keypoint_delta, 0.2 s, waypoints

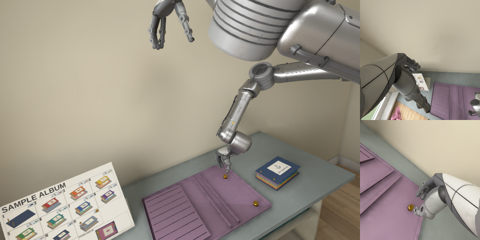R 121 620 748, -2 100 3, -44 -3 90, 29, tips 15 28 134, 26 73 136, 7 73 136, -11 43 71. L -13 -16 618, 0 100 0, 87 0 -49, 104, tips 9 10 133, 25 -112 135, 6 -113 135, -11 -113 131. Base. Camera 690, -7 38 92, 98 18 0

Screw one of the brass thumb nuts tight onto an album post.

R500527501500500503505501495t500500500i501500500m500501500r500500500 L500500500499500500499500500 B500500500
